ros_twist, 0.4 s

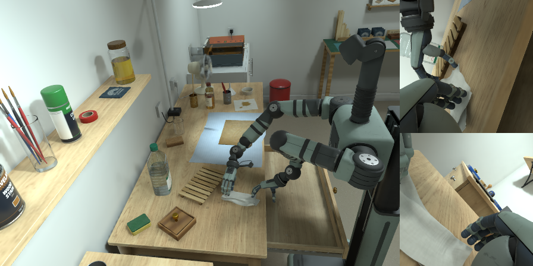R 568 3 808, 8 37 -93, 19 91 38, 53, tips 13 7 105, 18 72 106, 3 72 105, -11 72 103. L 402 14 794, 18 26 -95, -97 19 -13, 81, tips 12 10 103, 18 -89 104, 3 -90 105, -11 -90 103. Base. Camera 385 1050 1858, 23 -81 -54, -97 -21 -10

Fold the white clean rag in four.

right_twist: {linear: {x: 0.000, y: 0.004, z: 0.000}, angular: {x: 0.00, y: 0.00, z: 0.00}}
right_gripper: {position: 0.053}
right_thumb: {thumb_x: 0.000, thumb_y: 0.000, thumb_z: 0.000}
right_index: {index_x: 0.000, index_y: 0.000, index_z: 0.000}
right_middle: {middle_x: 0.000, middle_y: 0.000, middle_z: 0.000}
right_ring: {ring_x: 0.000, ring_y: 0.000, ring_z: 0.000}
left_twist: {linear: {x: 0.002, y: -0.001, z: -0.005}, angular: {x: 0.00, y: 0.00, z: 0.00}}
left_gripper: {position: 0.081}
left_thumb: {thumb_x: 0.000, thumb_y: 0.000, thumb_z: 0.000}
left_index: {index_x: 0.000, index_y: 0.000, index_z: 0.000}
left_middle: {middle_x: 0.000, middle_y: 0.000, middle_z: 0.000}
left_ring: {ring_x: 0.000, ring_y: 0.000, ring_z: 0.000}
cmd_vel: {linear: {x: 0.000, y: 0.000}, angular: {z: 0.000}}
